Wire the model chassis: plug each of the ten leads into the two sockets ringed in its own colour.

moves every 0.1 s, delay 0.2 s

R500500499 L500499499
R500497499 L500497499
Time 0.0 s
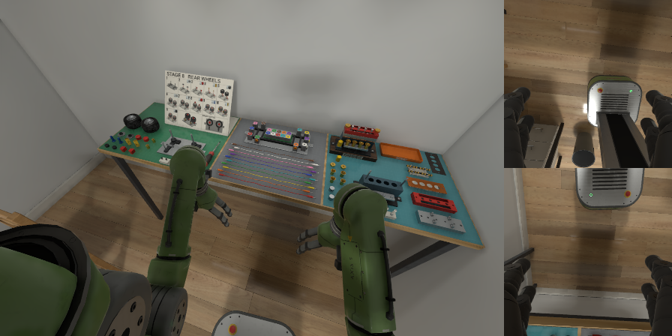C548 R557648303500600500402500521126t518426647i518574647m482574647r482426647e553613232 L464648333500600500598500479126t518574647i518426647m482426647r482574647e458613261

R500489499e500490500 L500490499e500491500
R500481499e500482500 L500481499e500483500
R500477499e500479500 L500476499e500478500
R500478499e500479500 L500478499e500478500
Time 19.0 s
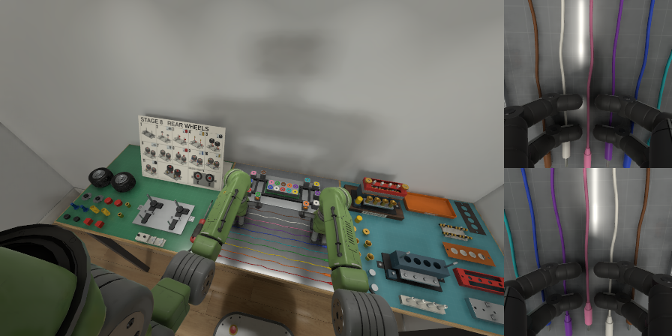C548 R568693336500600500522500597011t518486630i518514630m482514630r482486630e557622260 L490694354500600500477500403011t518514630i518486630m482487630r482514630e466628281

hold
hold
Rt500505500i500495500m500496500r500505500 Lr500501501
hold
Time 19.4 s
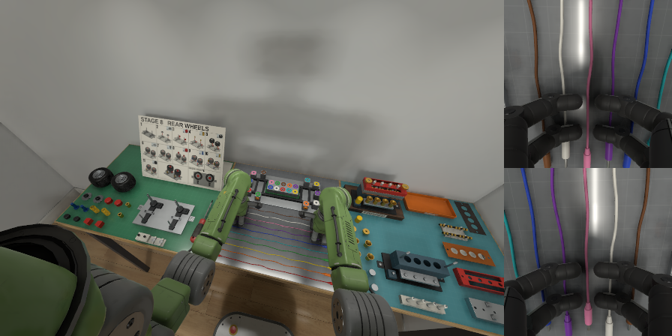C548 R568693336500600500522500597011t518486630i518514630m482514630r482486630e557622260 L490694354500600500477500403011t518514630i518486630m482486630r482514630e466628281

Rm500495500
Rt500503500i500496500m500496500r500505500
Rt500503501i500496501m500496501
Ri500496501m500496501r500504501 Lm500499501
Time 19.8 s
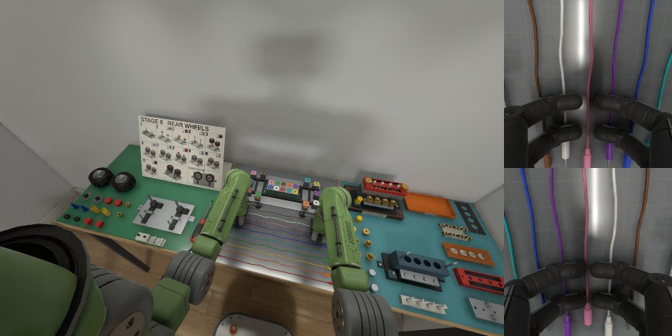C548 R568693336500600500522500597001t518491630i518509630m482509630r482491630e557622260 L490694354500600500477500403011t518514630i518486630m482486630r482514631e466628281

R499502498500500500500t500503500i500496500m500496500r500505500
Rt500504500i500495500m500495500r500505500
Rt500505500i500494500m500494500r500506500
Rt500500499i500499499r500501499 Lm500498501
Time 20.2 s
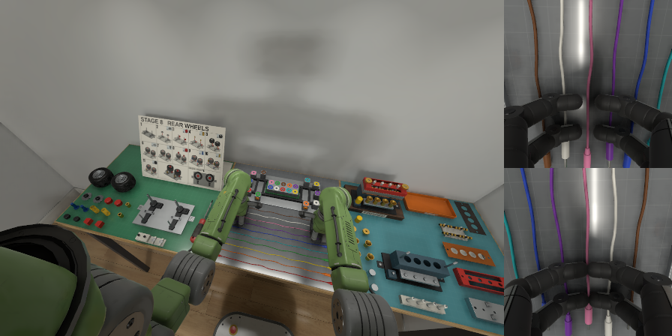C548 R568693336500600500522500597000t518494631i518507631m482508631r482493631e557622260 L490694354500600500477500403011t518514630i518486630m482486631r482514631e466628281

Rt500504497i500493496m500493496r500507496
Rt500509493i500487491m500487491r500513491 L500501500r500501500
Rt500512492i500482488m500483488r500519488
Rt500512492
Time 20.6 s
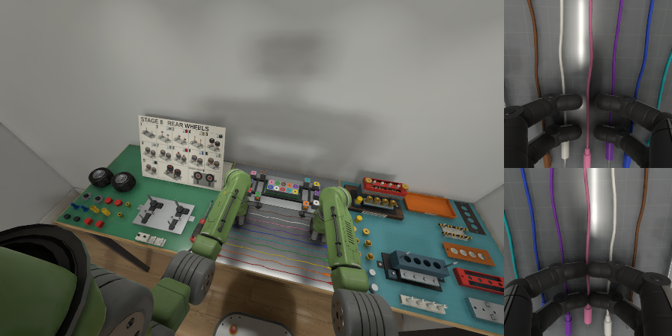C548 R568693336500600500522500598000t518494631i518506631m482506631r482493631e557622260 L490694354500600500477500403011t518514630i518486630m482486631r482514631e466628281

R501501498
R504498498
R507495497
R509493497t500510493i500484490m500485490r500515490
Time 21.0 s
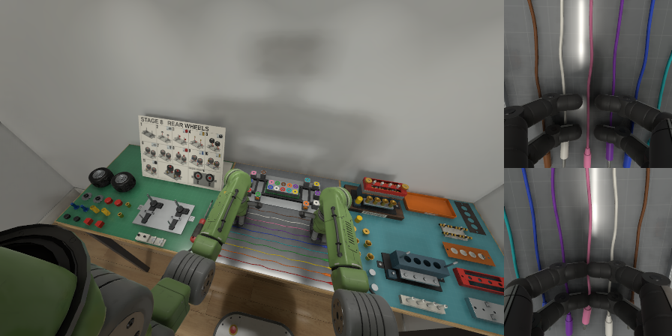C548 R569693336500600500522500597000t518494631i518506631m482506631r482494631e557622260 L490694354500600500477500403011t518514630i518486630m482486630r482515630e466628281

R508494497t500508495i500489493m500489493r500511493
R506495498t500506496i500491495m500491495r500509495
R503496499 Lr500499500
R501498499
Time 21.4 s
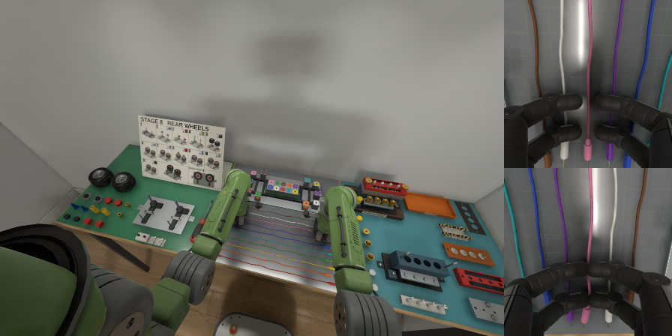C548 R572691335500600500522500597000t518494632i518506632m482506631r482494631e558622259 L490694354500600500477500403011t518514630i518486630m482486630r482515630e466628281

hold
hold
Lr500500501
Lt500499500i500501500m500500501r500499500
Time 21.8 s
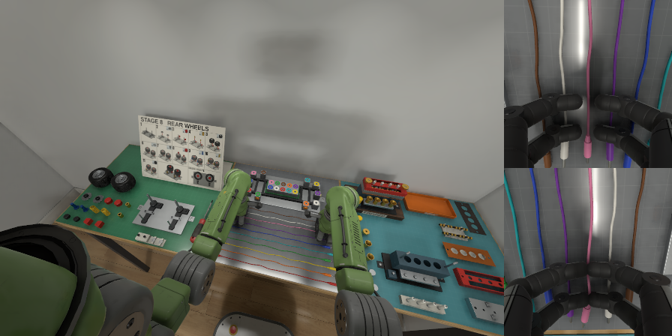C548 R572690335500600500522500597000t518494632i518506632m482506632r482494632e558622259 L490694354500600500477500403011t518514630i518486630m482486630r482514630e466628281

Lt500495500i500505500m500504500r500495500
Lm500505500
Lt500496500i500505500m500505500r500495500
Lt500497500i500505500m500505500r500495500
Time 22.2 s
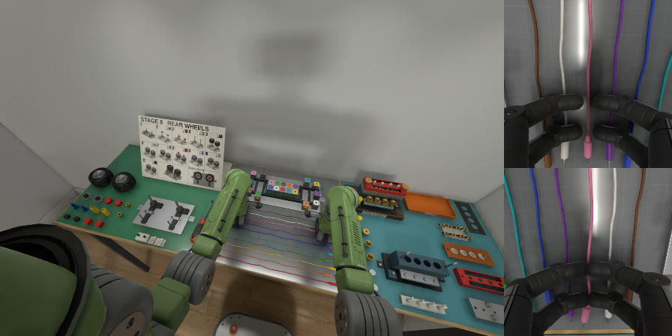C548 R572690335500600500522500597000t518494632i518506632m482506632r482494632e558621259 L490694354500600500477500403004t518510630i518490630m482489630r482511630e466628281

Lt500497500i500505500m500505500r500495500
Lt500497500i500505500m500505500r500495500
Lt500496500i500505500m500505500r500495500
Lt500496500i500505500m500505500r500495500
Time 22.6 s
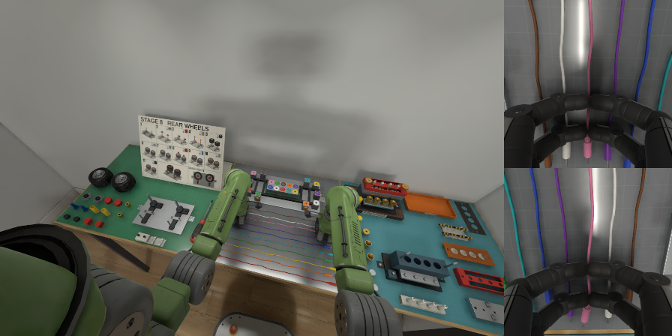C548 R572690335500600500522500597000t518494632i518506632m482506632r482494632e558622259 L490694354500600500477500403000t518507631i518494631m482493631r482507631e466628281

Lt500495499i500506499m500501499r500499499
Lt500496497i500506496m500507496r500493496
Lt500492494i500512492m500513492r500487492
R500499500 Lt500488491i500517487m500518488r500482488
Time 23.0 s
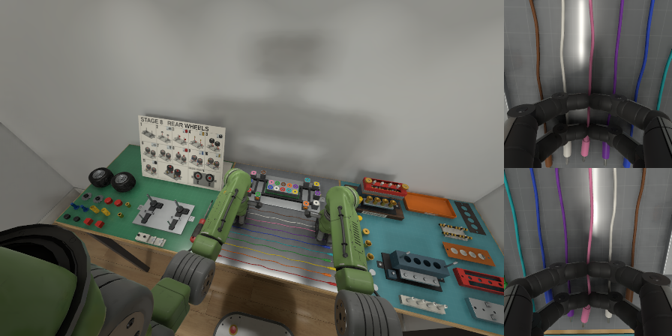C548 R572690335500600500522500597000t518494632i518506632m482506632r482494632e558622259 L490693354500600500477500403000t518507632i518495632m482493632r482507632e466628281

R500492501 L500495500
R500481504 L500484503
R500468509501501501500 L502469509501499498500t500491493i500515490m500514491r500486491
R499457514502502503500 L504459514501497496500t500494496i500510494m500510495r500491495
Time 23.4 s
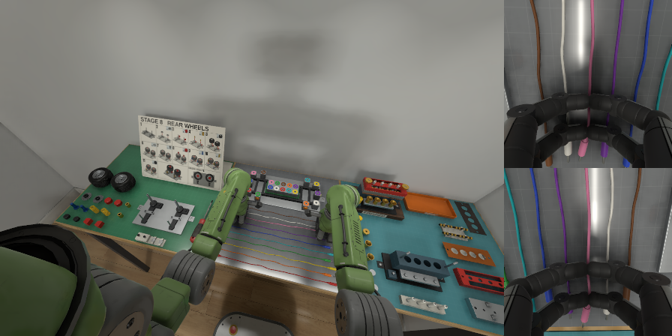C548 R573687336500600500522500597000t518494632i518506632m482506632r482494632e558620259 L490691354500600500477500403000t518506632i518495632m482494631r482506631e466627281

R499455517504504506500 L505458516501495492500m500509495
R498460520506507509500 L505464517502492488500
R497467522508509511500 L505470518502491486500
R496472523509510512500 L505474518502491486500
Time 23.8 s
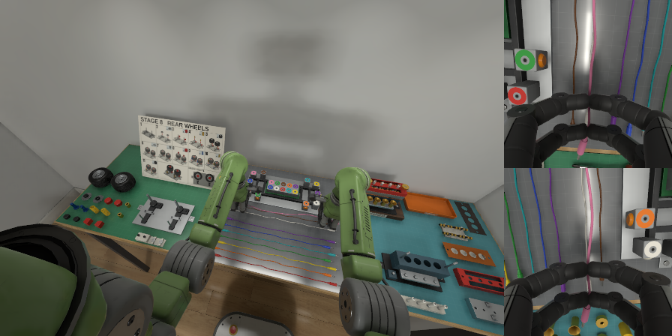C548 R572669343492599506529496596000t518494632i518506632m482506632r482494632e560613264 L493674362511599503485504401000t518506632i518495632m482494632r482506632e466621286

R495477524509510513500 L505477519502491485500
R494480525509510513500 L505479520503490485500
R494483526509509512500t500507496i500489494m500490494r500511494 L506481521503490486500
R492485527509509512500i500490494m500491494r500510494 L506483522503491485500
